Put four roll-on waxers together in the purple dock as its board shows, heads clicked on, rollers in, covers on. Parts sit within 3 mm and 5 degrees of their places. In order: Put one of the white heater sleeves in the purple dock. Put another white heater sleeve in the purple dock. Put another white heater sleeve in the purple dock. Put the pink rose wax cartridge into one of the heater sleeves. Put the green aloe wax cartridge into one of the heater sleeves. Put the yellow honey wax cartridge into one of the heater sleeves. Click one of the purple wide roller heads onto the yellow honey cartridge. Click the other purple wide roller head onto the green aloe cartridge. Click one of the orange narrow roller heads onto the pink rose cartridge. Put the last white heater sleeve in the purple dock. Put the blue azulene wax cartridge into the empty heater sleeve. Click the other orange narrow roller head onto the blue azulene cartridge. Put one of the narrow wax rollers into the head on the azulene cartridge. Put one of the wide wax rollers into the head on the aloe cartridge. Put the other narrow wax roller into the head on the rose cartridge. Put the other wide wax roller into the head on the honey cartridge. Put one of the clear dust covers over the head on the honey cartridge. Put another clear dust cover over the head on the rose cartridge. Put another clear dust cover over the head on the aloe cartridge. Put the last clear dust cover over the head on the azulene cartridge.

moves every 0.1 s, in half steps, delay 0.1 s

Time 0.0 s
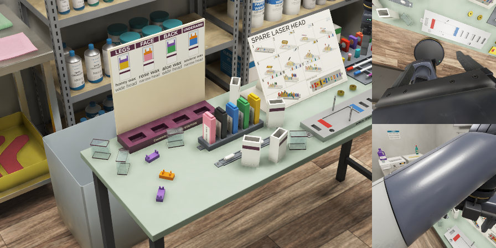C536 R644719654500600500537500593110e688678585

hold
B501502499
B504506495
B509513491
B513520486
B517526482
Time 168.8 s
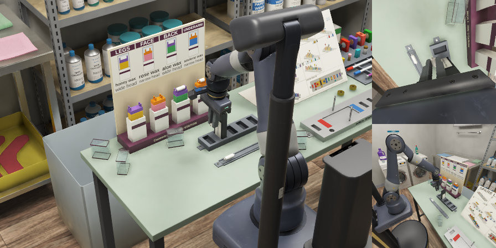C536 R518782638493599511443487581012e551669574

R415442516509500507500
R418446519509500507500
R416448526509500507500
R415458536509500507500
R417472546509500507500
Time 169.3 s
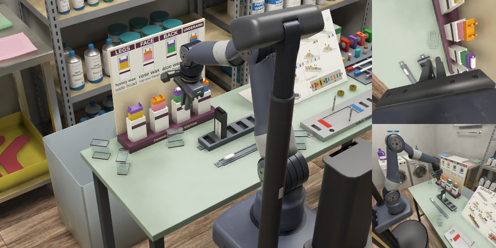C536 R495766643487597520445477580012e546670571

R426486555509500507500
R434496560509498507500
R452504554509498507500
R469506542507500505500
R485506524
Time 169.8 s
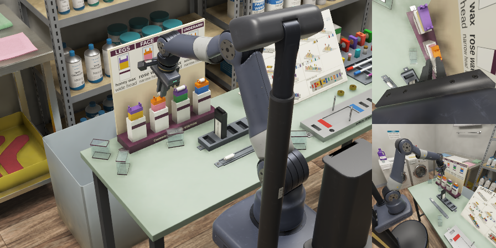C536 R476763657481595527445468577012e536676581

R495508509
R500508502
hold
hold
hold
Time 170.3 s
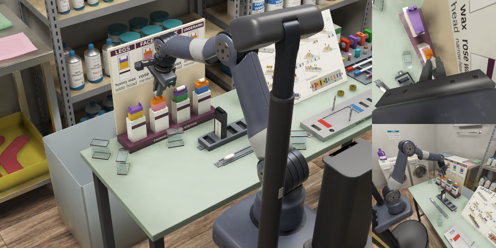C536 R473765661480594528446466577012e533679584

R502500498
hold
R502504498
R502508498502500500500
R500510500
R502510500
R502510500
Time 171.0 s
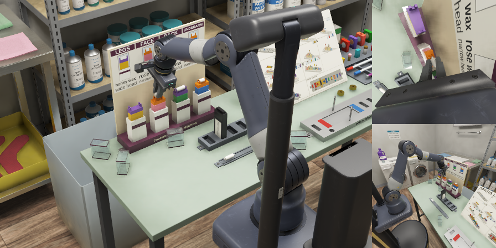C536 R473767661481594529446465577012e533679584

R502512500
R502516500
R502520500
hold
hold
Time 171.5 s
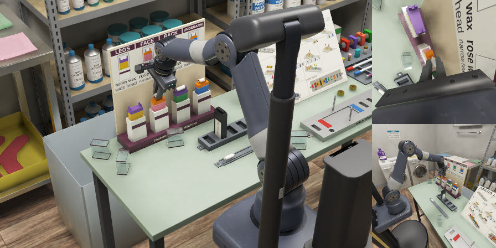C536 R473767661480593529446464576012e533679584

R502510500
R502500500
R502492500
R502486500
R502486500
hold
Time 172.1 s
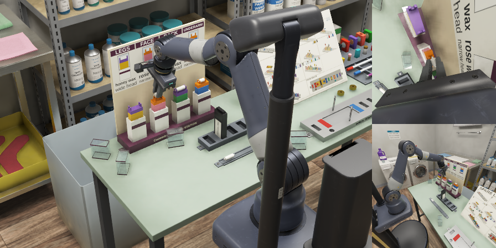C536 R473766661481594529446465577012e533679584

hold
hold
hold
R504498498
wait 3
R504502500
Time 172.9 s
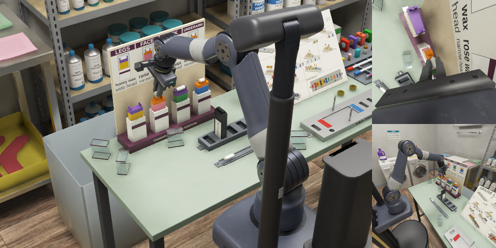C536 R473765661481594529446465577012e533678583

R504508500
R502510498
R502510498
R502510500
R502510500
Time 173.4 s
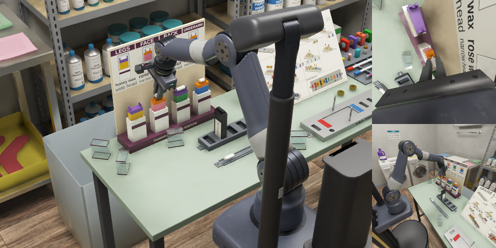C536 R473768661481594529446465577012e533679584

R502510498
R502508498
hold
R502500500
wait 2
R502500500500500500510
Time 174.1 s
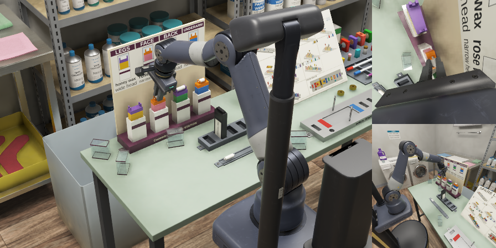C536 R473770661481594529446465577012e533679585

hold
hold
hold
hold
hold
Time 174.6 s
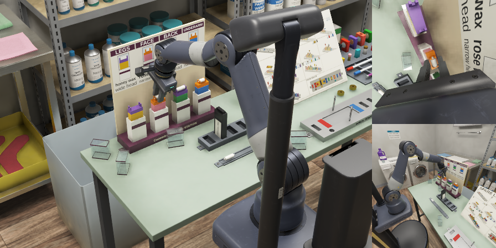C536 R473770661481594529446465577022e533679585

hold
hold
R502484498
R504470498498500500497
R515468490496500498500
R530478482496500496500
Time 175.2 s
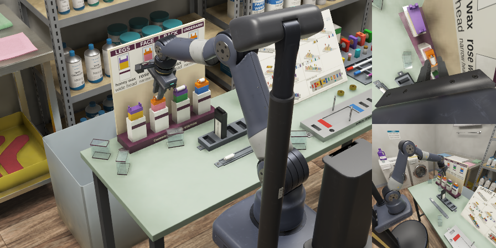C536 R474766660481594528446466577019e533679584

R553498468493500495500
R571522456489500493500
R581538453489500493500
R585546450489500493500
R583546450489500493500
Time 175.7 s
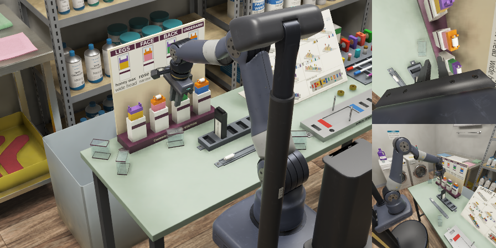C536 R491771650486597520444475579019e540674579

R581546451489500493500
R581546453491500493500
R581546453491500493500
R583546450489500491500
R583548450489500491500
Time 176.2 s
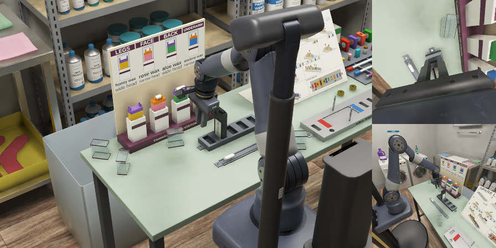C536 R513784637492599511443486581019e547670575

R581550451489500493500
R575550455491500493500
R562550463491500493500
R545546473493500495500
R526536483496500496500
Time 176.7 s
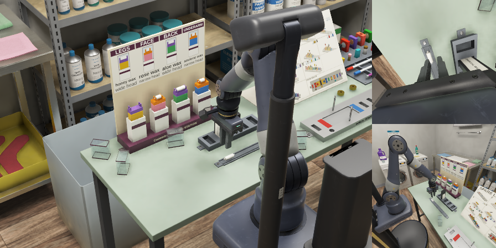C536 R532798625498600502443497582019e551671578

R511524493
R502516498498500498500
R500508500
hold
hold
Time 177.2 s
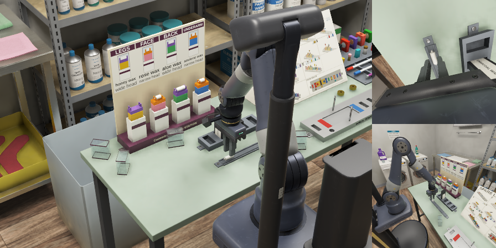C536 R534803624500600500443500582019e550673582

R502512500
R502524500
R500526500
R500520498
hold
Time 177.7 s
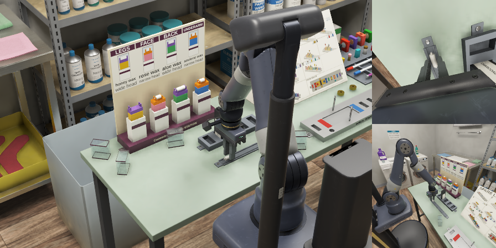C536 R534808624500600500443500582019e549675586

hold
hold
R502500500500500500489
hold
hold
hold
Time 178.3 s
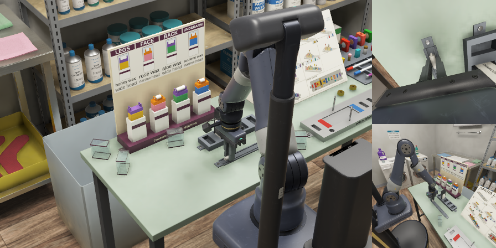C536 R534808624500600500443500582013e549676587

hold
hold
R498482500500500502490
R488464503502500502500
R463448510506500503500
R436440519509500505500
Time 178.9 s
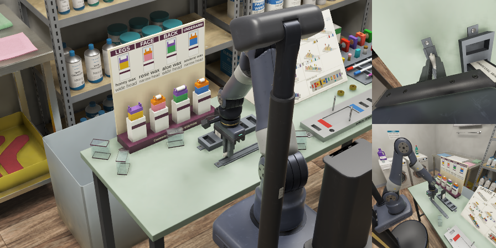C536 R532803624499600501443498582012e550674584

R416438526509500507500
R408444526509500507500
R406448527509500507500
R406448527509500507500
R406450527509500507500
